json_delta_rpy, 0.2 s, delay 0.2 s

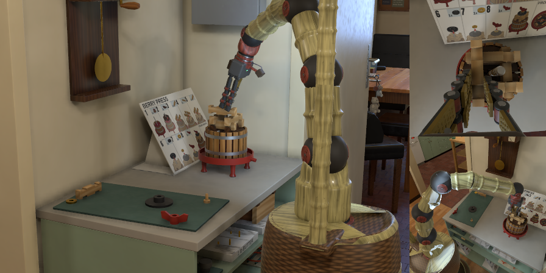R 567 -396 270, 35 1 -94, 3 -100 0, 19. Base. Camera -570 1663 715, 50 -83 -24, -86 -52 0

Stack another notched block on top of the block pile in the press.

{"arm": {"position": {"x": 0.7, "y": -0.4, "z": -3.6}, "rotation": {"roll": 0.7, "pitch": -0.1, "yaw": 0.5}, "grip": 0.00}}
